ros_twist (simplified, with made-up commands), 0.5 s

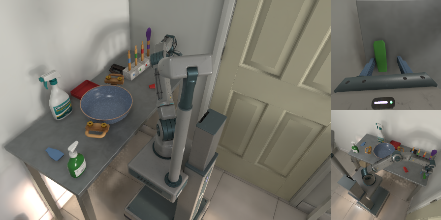R 428 -552 12, 0 0 -100, -15 99 0, 64. Base. Camera -353 765 1108, 36 -61 -71, -83 -56 6

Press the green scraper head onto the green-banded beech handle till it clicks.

twist: {linear: {x: 0.000, y: 0.000, z: 0.002}, angular: {x: 0.00, y: 0.00, z: 0.00}}
gripper: {position: 0.021}
cmd_vel: {linear: {x: 0.000, y: 0.000}, angular: {z: 0.000}}
